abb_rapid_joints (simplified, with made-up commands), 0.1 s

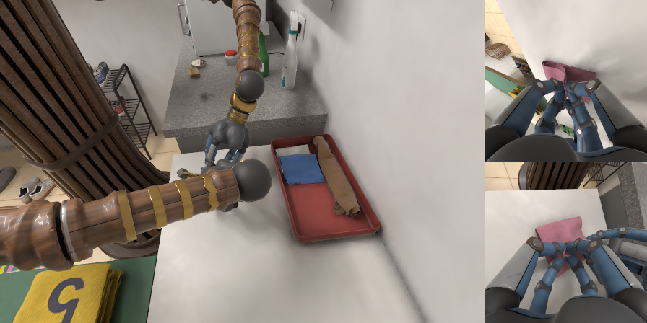R joints 37 76 -104 83 117 -85 -17, 586 -106 870, -56 33 -76, 52 86 -1, 5, tips 0 -14 175, 13 -1 174, -1 11 174, -12 2 174. L joints 33 83 -112 100 112 -50 -55, 568 -41 870, -27 -49 -83, 24 80 -56, 2, tips 0 11 178, 14 -3 178, 2 -11 177, -11 2 177. Torso joints 345. Base. Camera 834 -444 1419, -26 62 -74, 94 33 -5
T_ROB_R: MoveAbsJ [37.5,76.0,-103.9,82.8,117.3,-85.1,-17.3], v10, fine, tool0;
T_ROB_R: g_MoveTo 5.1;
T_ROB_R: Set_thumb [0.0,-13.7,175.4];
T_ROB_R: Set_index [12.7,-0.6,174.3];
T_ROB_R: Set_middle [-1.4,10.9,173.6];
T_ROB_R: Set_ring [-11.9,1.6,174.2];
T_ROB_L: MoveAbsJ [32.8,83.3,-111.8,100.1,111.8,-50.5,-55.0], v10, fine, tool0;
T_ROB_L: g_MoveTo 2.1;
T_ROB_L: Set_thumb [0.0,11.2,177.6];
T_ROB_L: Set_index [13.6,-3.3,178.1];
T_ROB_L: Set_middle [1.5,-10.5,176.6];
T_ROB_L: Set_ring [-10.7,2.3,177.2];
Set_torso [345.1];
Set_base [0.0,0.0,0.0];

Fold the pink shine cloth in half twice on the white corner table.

T_ROB_R: MoveAbsJ [37.1,76.0,-103.9,82.3,117.3,-85.4,-17.3], v20, fine, tool0;
T_ROB_R: g_MoveTo 0.0;
T_ROB_R: Set_thumb [0.0,-1.4,167.8];
T_ROB_R: Set_index [-6.3,0.3,161.7];
T_ROB_R: Set_middle [-0.3,-6.8,162.2];
T_ROB_R: Set_ring [7.0,-0.2,161.8];
T_ROB_L: MoveAbsJ [32.8,83.0,-111.6,99.7,112.2,-50.8,-55.4], v20, fine, tool0;
T_ROB_L: g_MoveTo 0.0;
T_ROB_L: Set_thumb [0.0,-6.2,166.1];
T_ROB_L: Set_index [-14.0,0.1,159.4];
T_ROB_L: Set_middle [-0.3,13.7,160.0];
T_ROB_L: Set_ring [15.0,-0.4,159.6];
Set_base [0.1,0.1,0.0];
